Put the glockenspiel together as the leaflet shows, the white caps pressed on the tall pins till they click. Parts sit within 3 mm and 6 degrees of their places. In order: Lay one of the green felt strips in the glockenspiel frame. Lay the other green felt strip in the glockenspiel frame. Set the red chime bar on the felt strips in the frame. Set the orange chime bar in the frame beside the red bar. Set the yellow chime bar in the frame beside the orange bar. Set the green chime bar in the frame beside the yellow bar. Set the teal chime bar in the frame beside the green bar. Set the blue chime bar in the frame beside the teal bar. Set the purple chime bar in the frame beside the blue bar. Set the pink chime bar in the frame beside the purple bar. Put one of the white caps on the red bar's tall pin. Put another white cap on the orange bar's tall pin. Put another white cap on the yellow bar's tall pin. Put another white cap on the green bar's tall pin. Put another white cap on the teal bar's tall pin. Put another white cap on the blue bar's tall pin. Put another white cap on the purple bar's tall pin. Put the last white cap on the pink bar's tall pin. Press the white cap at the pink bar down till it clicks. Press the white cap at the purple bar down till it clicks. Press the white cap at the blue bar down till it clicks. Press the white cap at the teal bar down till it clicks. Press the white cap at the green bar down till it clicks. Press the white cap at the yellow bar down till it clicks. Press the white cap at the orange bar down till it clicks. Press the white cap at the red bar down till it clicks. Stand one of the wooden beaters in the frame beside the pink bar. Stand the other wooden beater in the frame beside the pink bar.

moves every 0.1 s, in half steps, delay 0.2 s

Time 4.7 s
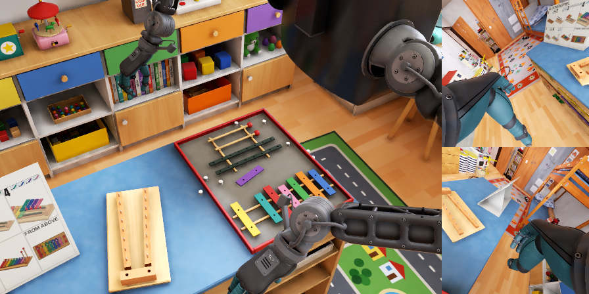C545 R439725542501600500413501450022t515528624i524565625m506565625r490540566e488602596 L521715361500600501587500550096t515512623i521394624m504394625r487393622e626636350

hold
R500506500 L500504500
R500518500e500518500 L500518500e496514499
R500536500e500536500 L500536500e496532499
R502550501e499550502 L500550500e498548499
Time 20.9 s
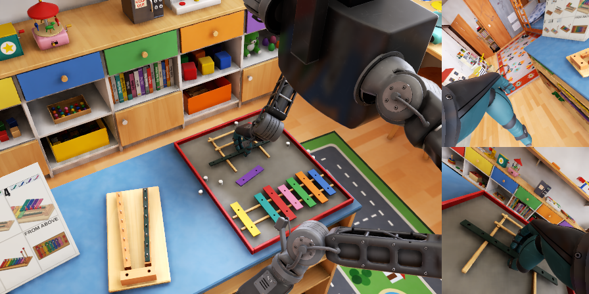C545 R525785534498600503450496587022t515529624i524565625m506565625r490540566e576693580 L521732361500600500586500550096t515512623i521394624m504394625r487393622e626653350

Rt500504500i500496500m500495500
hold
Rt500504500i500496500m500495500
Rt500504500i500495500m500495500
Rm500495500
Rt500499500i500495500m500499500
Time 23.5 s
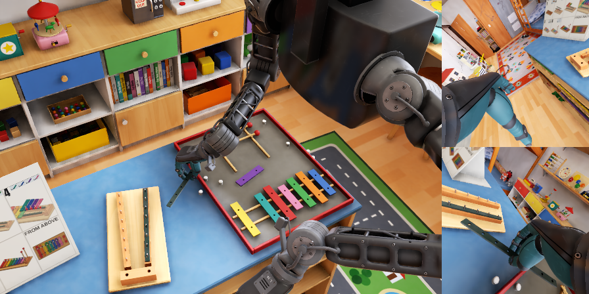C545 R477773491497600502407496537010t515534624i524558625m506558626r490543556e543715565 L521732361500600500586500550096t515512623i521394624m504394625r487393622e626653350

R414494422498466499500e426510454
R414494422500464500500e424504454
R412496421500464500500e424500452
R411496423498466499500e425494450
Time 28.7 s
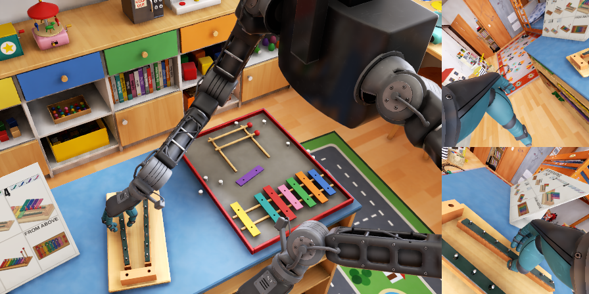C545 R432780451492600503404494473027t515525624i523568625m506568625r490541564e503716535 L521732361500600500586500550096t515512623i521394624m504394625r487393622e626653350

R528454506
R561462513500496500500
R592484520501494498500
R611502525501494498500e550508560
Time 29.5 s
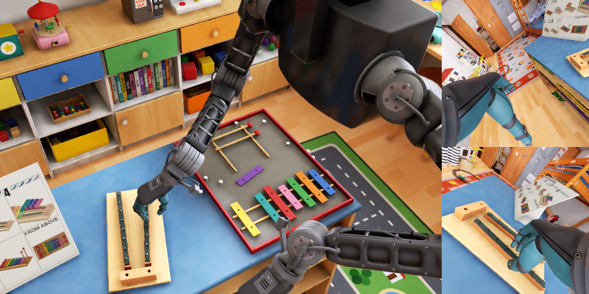C545 R461773457493600501406494467026t515526624i523568625m506568625r490541566e516718551 L521732361500600500586500550096t515512623i521394624m504394625r487393622e626653350

R611502525501494498500e549494547
R614502524499492498500e545490546
R611502525499492498500e546488542
R611502525501494498500e549488539
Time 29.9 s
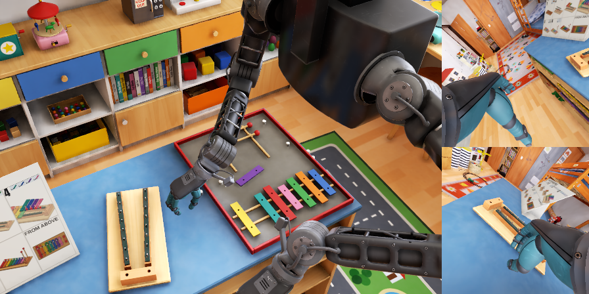C545 R484773462494600501408495462026t515526624i523568625m506568625r490541566e527717561 L521732361500600501586500550096t515512623i521394624m504394625r487393622e626653350

R611502525500494500500e548486536
R611502525498494499500e549484534
R611502525499492498500e547482534
R611502525501492498500e544480529
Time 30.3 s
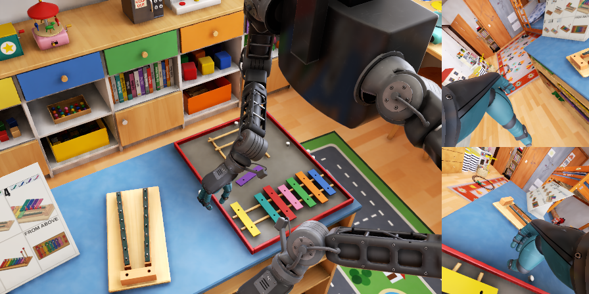C545 R508773467495600500409495458026t515526624i523568625m506568625r490541566e537714569 L521732361500600500586500550096t515512623i521394624m504394625r487393622e626653350

R612500523501494498500e542480526
R613502525499494498500
R611504525499492498500
R607508526
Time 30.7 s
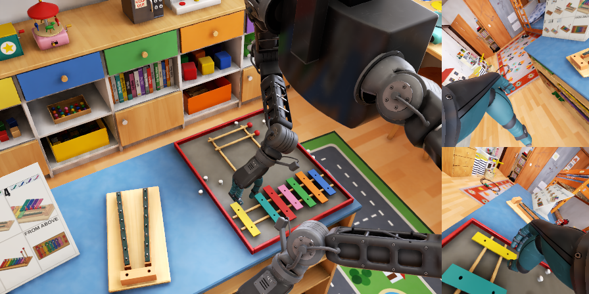C545 R528773472496600499411496454026t515526624i523568625m506568625r490541566e544711573 L521732361500600500586500550096t515512623i521394624m504394625r487393622e626653350

R598512521500494500500
R571526514
R539538509e504504495
R512530503501498498500e493506494
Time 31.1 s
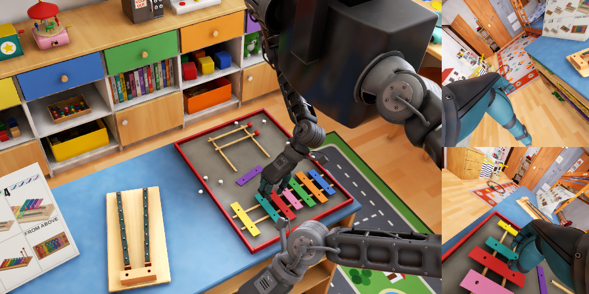C545 R549775477496600498413496450026t515526624i523568625m506568625r490541566e553707577 L521732361500600500586500550096t515512623i521394624m504394625r487393622e626653350

R502514501
hold
hold
R501510498498502499500
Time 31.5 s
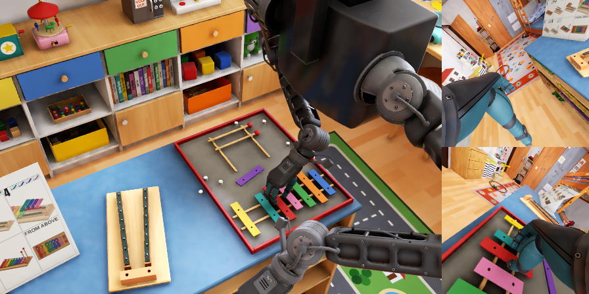C545 R552780478497600499414497449026t515526624i523568625m506568625r490541566e553707576 L521732361500600500586500550096t515512623i521394624m504394625r487393622e626653350

R503522497
R503524497500502500500
R501520498
hold
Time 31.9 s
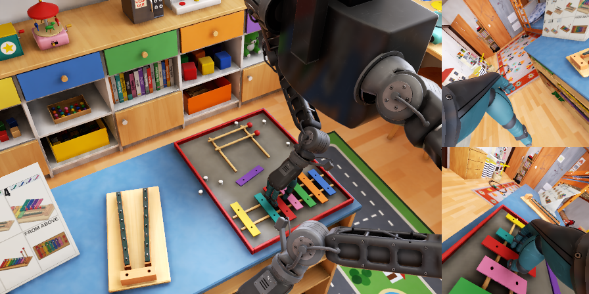C545 R553783477497600498413497450026t515526624i523568625m506568625r490541566e554708575 L521732361500600500586500550096t515512623i521394624m504394625r487393622e626653350

R499504502
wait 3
Rt500505500i500496500m500495500
hold
Ri500496500m500495500
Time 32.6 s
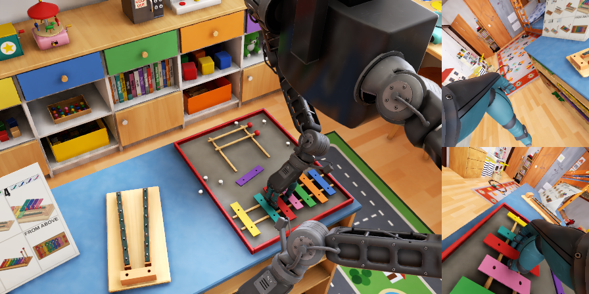C545 R553785477497600498413497450026t515527624i523568625m506568625r490541566e554708575 L521732361500600500586500550096t515512623i521394624m504394625r487393622e626653350

Ri500499500m500499499
Rt501508498i500498499m500497498r500500498
Rt501513496i499496498m500495497r500500497
R498484499
R494454500500502500500i499494499m499493498r500500497
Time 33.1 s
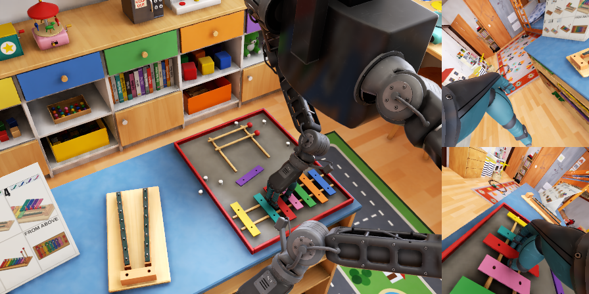C545 R553785477497600498413497450022t515529625i524566625m507566625r490541564e554708575 L521732361500600500586500550096t515512623i521394624m504394625r487393622e626653350

R477442502500512500500r500500497
R449456502500524500500
R425474502500534500500r500500497
R415486501500538500500e500510484
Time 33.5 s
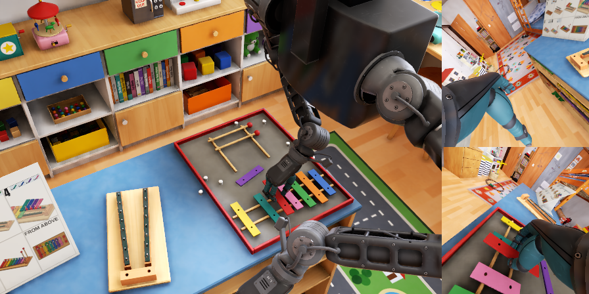C545 R550776478497600498411497455022t515529624i523566625m506565625r490541561e555707576 L521732361500600500586500550096t515512623i521394624m504394625r487393622e626653350

R414494503500540500500e500514477
R414496503499540502500m500494498r500501497e503516474
R416496503499540502500e504516470
R416494503500540500500
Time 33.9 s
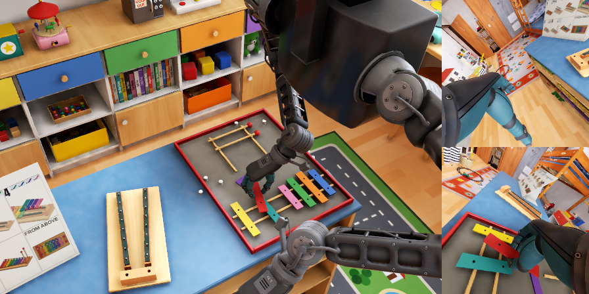C545 R530774478497600499401497484022t515529624i523566626m506565625r490541558e556709572 L521732361500600500586500550096t515512623i521394624m504394625r487393622e626653350

R414494503500540500500r500501499
R414496503500540500500
R416496503502540501500
R416496503500540500500e483524450
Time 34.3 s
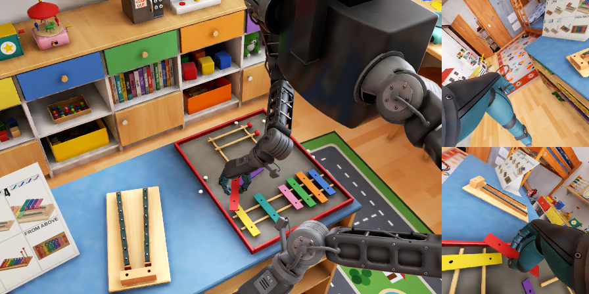C545 R512773479497600500401497513022t515529624i523566626m506565625r490542556e556713565 L521732361500600500586500550096t515512623i521394624m504394625r487393622e626653350

R414494503499540502500e459526455
R412494502499538502500e453526454
R414494503500538500500e466522445
R416496502501540498500e474518439
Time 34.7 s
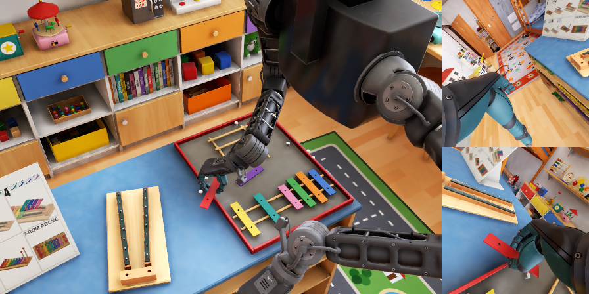C545 R497773480497600501407497537022t515529624i523566626m506565625r490542556e553716557 L521732361500600500586500550096t515512623i521394624m504394625r487393622e626653350

R416496503500540500500
R414494503502540501500
R416494503500540500500
R415494501500538500500
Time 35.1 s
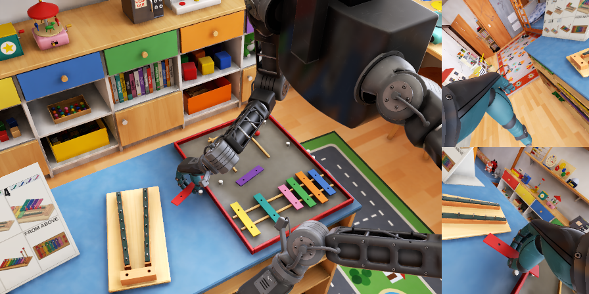C545 R479772480498600501421497562022t515529624i523566626m506565625r490543556e546720545 L521732361500600500586500550096t515512623i521394624m504394625r487393622e626653350

R414496503500538500500
R414496503500538500500e436500440
R416496503500540500500e419496455
R413494505501540502500e415490455
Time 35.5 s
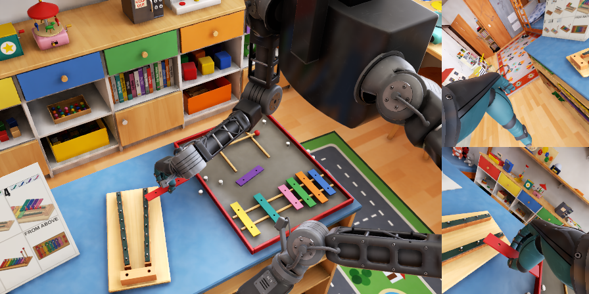C545 R462771481499600502442498581022t515529624i523566626m506565625r490543556e537722531 L521732361500600500586500550096t515512623i521394624m504394625r487393622e626653350

R413494505501540502500e415482455
R416496503500538500500e412476459
R431508503500532500500e427476465
R453524504500522500500
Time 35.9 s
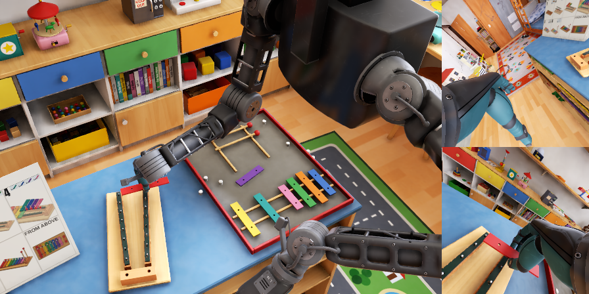C545 R442771482499600503470497595022t515529624i523566626m506565625r490543556e516719518 L521732361500600500586500550096t515512623i521394624m504394625r487393622e626653350

R479530500498510499500
R494518500500504500500
hold
hold
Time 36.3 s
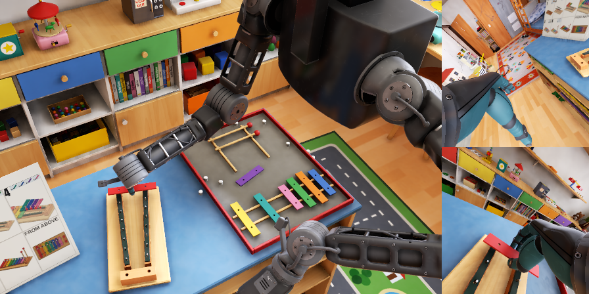C545 R436775482500600503481497598022t515529624i523566626m506565625r490543556e509716514 L521732361500600500586500550096t515512623i521394624m504394625r487393622e626653350

hold
R498500499500498500500t499511497i500494498r500501500
R494500498504496499500
R494502498506496500500
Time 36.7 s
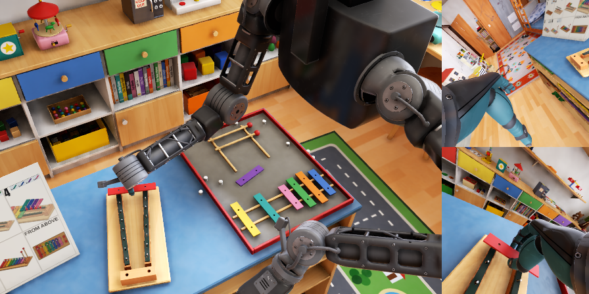C545 R435775482499600504480496598021t515529624i524566625m506565625r490543556e509716514 L521732361500600500586500550096t515512623i521394624m504394625r487393622e626653350

R498504499
R500506500
R500508500t502512497i499495499
R501510498
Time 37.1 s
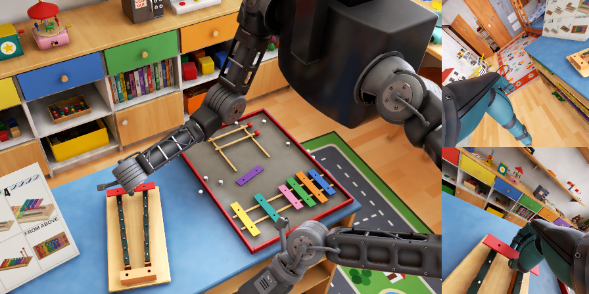C545 R435776482500600506479494597021t513529624i524565625m506565626r490543556e508715513 L521732361500600500586500550096t515512623i521394624m504394625r487393622e626653350

R501510498
R500508500
R500508500
R500510500
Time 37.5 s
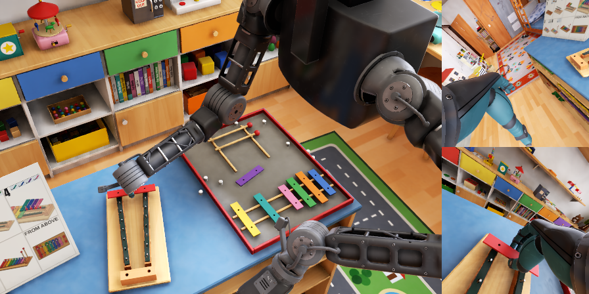C545 R435778482500600506479494597022t514529624i524565625m506565625r490543556e508715513 L521732361500600500586500550096t515512623i521394624m504394625r487393622e626653350

R500510500
R500508500
R500500500
R500498500
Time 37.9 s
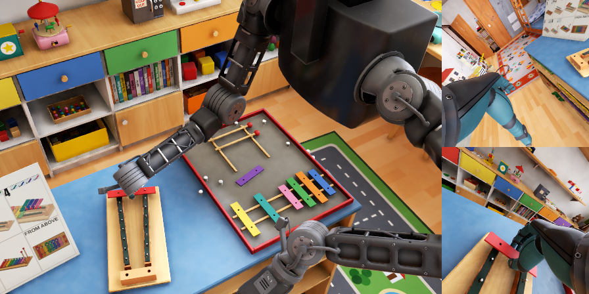C545 R435779482499600506479494598021t514529624i524565625m506565626r490543556e507715512 L521732361500600500586500550096t515512623i521394624m504394625r487393622e626653350

hold
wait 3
R500500500499500498500
R498498499499504487500e478490498
R496496501499506481500
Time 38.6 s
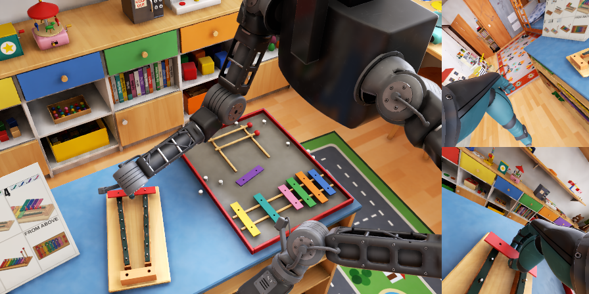C545 R435779482500600506479494598021t514529624i524565625m506565626r490543556e507715512 L521732361500600500586500550096t515512623i521394624m504394625r487393622e626653350

R494500500e472488496
R499506502
R500506500501500498500t503512497i499494498
R500504500
